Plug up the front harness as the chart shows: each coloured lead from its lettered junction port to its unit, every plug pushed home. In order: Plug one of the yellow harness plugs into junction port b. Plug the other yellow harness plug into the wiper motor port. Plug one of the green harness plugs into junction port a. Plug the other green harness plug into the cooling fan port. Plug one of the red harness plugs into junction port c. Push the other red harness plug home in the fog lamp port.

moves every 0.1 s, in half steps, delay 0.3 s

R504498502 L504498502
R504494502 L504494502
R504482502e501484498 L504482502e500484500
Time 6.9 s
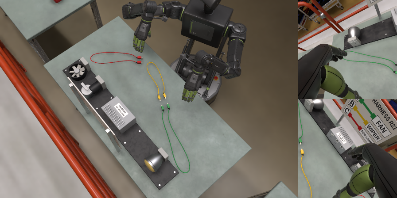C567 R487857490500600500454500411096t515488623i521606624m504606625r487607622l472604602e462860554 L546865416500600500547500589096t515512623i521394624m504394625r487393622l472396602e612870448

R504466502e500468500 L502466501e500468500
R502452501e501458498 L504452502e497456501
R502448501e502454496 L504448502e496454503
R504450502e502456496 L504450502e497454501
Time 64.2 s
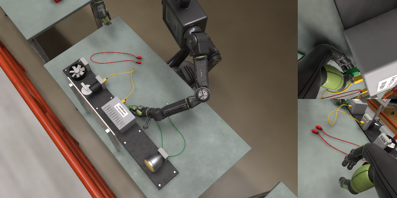C567 R421911578533595499495500400025t515527624i524566625m506567625r490540566l479539560e465887639 L459937420415500553500400499008t515462624i524440626m506438625r490459559l479460553e570893420

L498494499504498497500t503480492i497513495m499508497
L495494497t503477490i497515494m499510496r500499499l500499499
L494494495500500500500t504474488i497516494m500511495
L490492493t505473487i497517493m500512494
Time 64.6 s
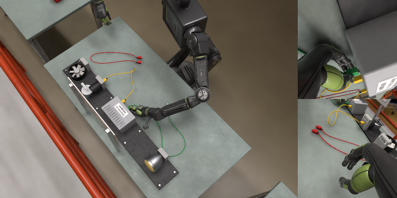C567 R421911578533595499495500400025t515527624i524566625m506567625r490540566l479539560e465887639 L459937420414501551497400497008t515462624i524440626m507438625r490458556l478459551e570892420

L488492492m500512495r500499500
L487492490t506474488
L485492489
L484492488
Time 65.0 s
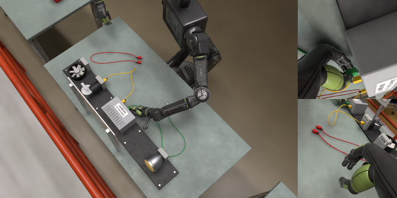C567 R421911578533595499495500400025t515527624i524566625m506567625r490540566l479539560e465887639 L458937420414502552495400496008t513461623i523440626m506437625r490457556l478458551e568892420

L484492488
L482492487
L480492486t511475488m499514494
L498500499500500500500t509475488
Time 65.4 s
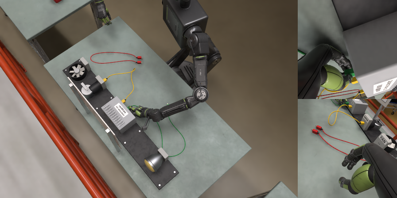C567 R422911578533595499495500400025t515527624i524566625m506567625r490540566l479539560e465887639 L457937419415502552495400495008t511461623i522440626m506437625r490457556l478458551e567893420

hold
hold
hold
hold
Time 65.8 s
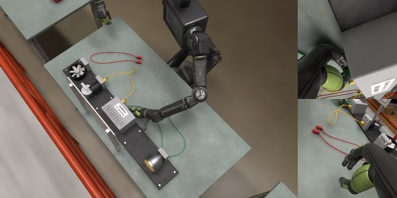C567 R422911578532595499495500400025t515527624i524566625m506567625r490540566l479539560e465887639 L457937418415502552495400495007t509460622i522440626m506437625r490457556l478458551e566893420

hold
hold
L502498501
L503498504
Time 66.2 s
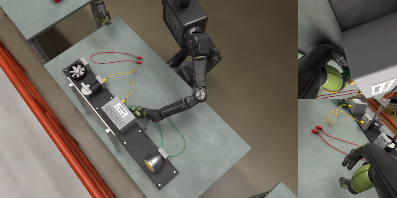C567 R421911578533595499495500400025t515527624i524566625m506567625r490540566l479539560e465887639 L457937418415502552495400495007t508461622i522440625m506437625r490457556l478458551e566893420

L505498504
L506498505
hold
L506500505
hold
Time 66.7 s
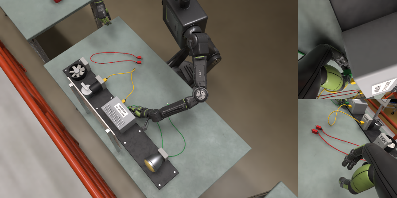C567 R421911578533595499495500400025t515527624i524566625m506567625r490540566l479539560e465887639 L457937418414502552495400495007t509461622i522440625m506437625r490457556l478458551e567893420

hold
L503500504t504486495i499508497m500507497
L502500501t499500500i500501500m500501500
Lt500502500i500498500m500498500
Lt500504500i500496500m500496500
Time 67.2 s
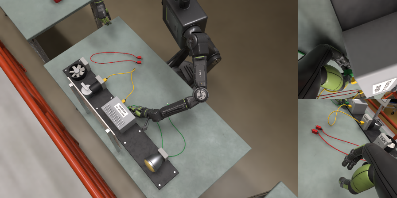C567 R421911578533595499495500400025t515527624i524566625m506567625r490540566l479539560e465887639 L457937419414501552495400495007t509461623i522440625m506437625r490457556l478458551e568893420

Lt502508500i500494499m500494499r500501502l500501501
Lt505509501m500495500r500503504l501503503
Li501498500m499500500r500501505l500501504
Lt504503501m499502501r500501503l500501503
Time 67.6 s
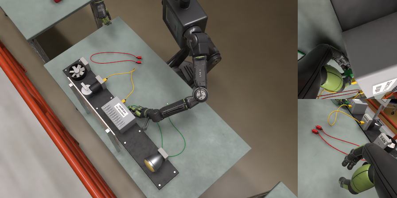C567 R421911578533595499495500400025t515527624i524566625m506567625r490540566l479539560e465887639 L457937419415502552495400495014t509465623i523437625m507434625r490457556l478458551e567893420

Lr500499504l501501506
hold
Lr500499503
Lr500500502
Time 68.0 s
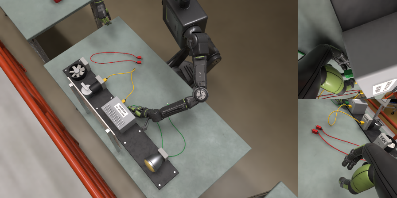C567 R421911578533595499495500400025t515527624i524566625m506567625r490540566l479539560e465887639 L457937419415502552495400495024t514473624i523434625m506433625r490459561l478460555e567893420

hold
L505496504495500506500r500501501
L507496508491502509500
L506496505494502508500r500501501
L502496501
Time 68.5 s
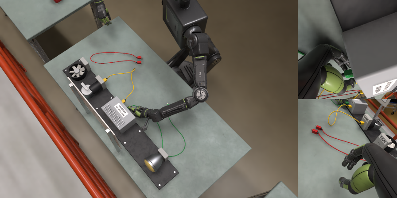C567 R421911578533595499495500400025t515527624i524566625m506567625r490540566l479539560e465887639 L457937419415502552495400495024t515473624i524434625m506434625r490458565l479461559e567893420

hold
hold
Lt500496500i500505500m501505500
hold
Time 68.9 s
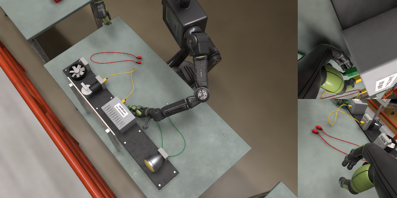C567 R421911578533595499495500400025t515527624i524566625m506567625r490540566l479539560e465887639 L458937420415499553500400500024t515473624i524434625m506434625r490459566l479461559e569893421

Lt500496500i500505500m500505500
Lt500496500i500505500m500499500
Lt500496500i500505500
Li500501500
Li500500499
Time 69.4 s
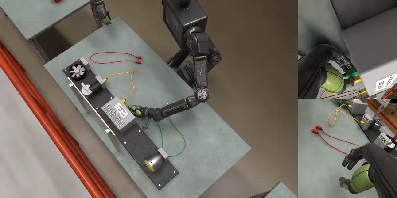C567 R421911578533595499495500400025t515527624i524566625m506567625r490540566l479539560e465887639 L458937420415499553500400499016t515469624i524438625m507438626r490459566l479461559e569893421

Lt501490497i499507498m499507498r500500499l500499499
Lt502480492i498514495m499512495r500500497l500500498
Lt504473487i497518493m499515493l501500497
Lr500500497l501500497
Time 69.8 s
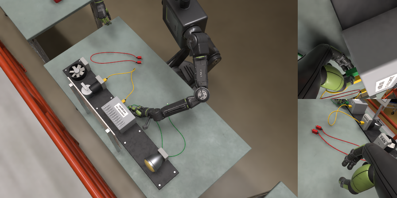C567 R421911578533595499495500400025t515527624i524566625m506567625r490540566l479539560e465887639 L458937420415499553500400499014t515466624i524439626m507436626r490459566l479461559e569893421

Lt503474488i496518493r500500497
Ll500500498
Lr500500497l500500498
hold
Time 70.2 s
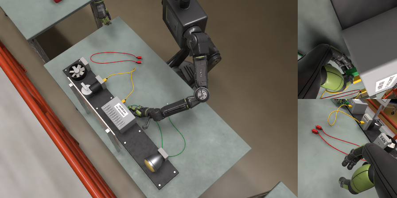C567 R421911578533595499495500400025t515527624i524566625m506567625r490540566l479539560e465887639 L458937420415500553500400499008t515464623i525441625m506440624r490460563l479461556e569893421

Lr500499497l500499498
hold
hold
L503496499r499499498l500499499
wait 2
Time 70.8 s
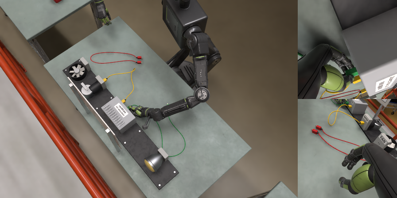C567 R421911578533595499495500400025t515527624i524566625m506567625r490540566l479539560e465887639 L458937420415500553500400499008t515464623i524441626m506440624r490459558l479460553e569893421

Lr500499499l500499499
L504496502501496498500
L503496504502492496500
L501496503504492497500
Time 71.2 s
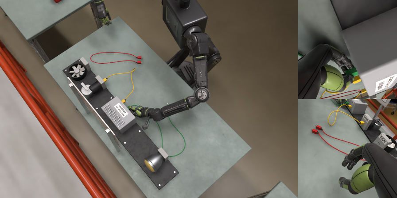C567 R421911578533595499495500400025t515527624i524566625m506567625r490540566l479539560e465887639 L458937420415500553500400499008t515464623i524441626m506440624r490458556l478459552e569893421

L501496503503492499500
L501496503501492498500
L501496503502492496500
L497494501
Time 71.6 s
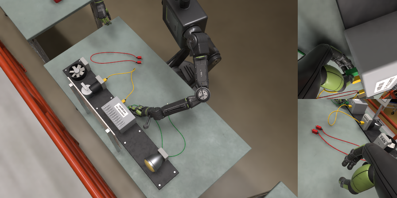C567 R421911578533595499495500400025t515527624i524566625m506567625r490540566l479539560e465887639 L458937420412501548498400497008t515464623i524441626m506440624r490457556l478458551e570892420

L495494497
L492494494
L491492491
L487492490
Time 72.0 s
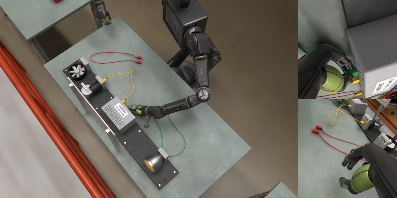C567 R421911578533595499495500400025t515527624i524566625m506567625r490540566l479539560e465887639 L458936420411502545496400496008t514464623i524441626m506440624r490457556l478458551e571891420

L485492489t506474489i496518492m500512495
L484492486
L482492487
L480492486t507474488i499516493m499513494
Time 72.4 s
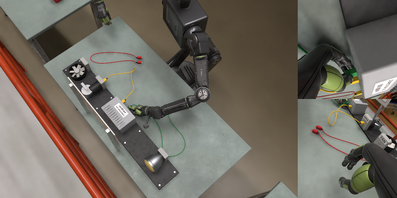C567 R421911578533595499495500400025t515527624i524566625m506567625r490540566l479539560e465887639 L457937419411503545495400496008t513463623i524441626m506440624r490457556l478458551e570892420

L500500500500500500500
hold
hold
hold
